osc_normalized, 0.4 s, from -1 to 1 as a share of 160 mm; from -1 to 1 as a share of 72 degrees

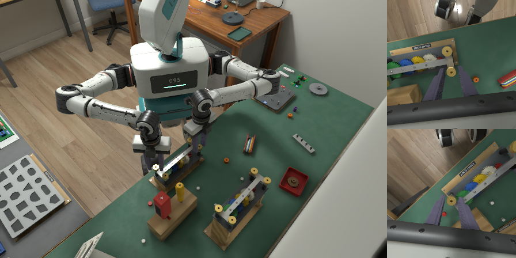R 464 -144 114, 0 0 -100, 30 95 0, 35. L 406 47 112, 0 0 -100, -50 87 0, 35. Base. Camera 1070 -160 1029, -63 17 -76, 24 97 2

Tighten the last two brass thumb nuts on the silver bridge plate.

[0.000, 0.001, 0.003, -0.001, -0.006, 0.715, 0.46, 0.002, 0.001, -0.001, -0.004, 0.001, 0.715, 0.45, 0.000, 0.000, 0.000]
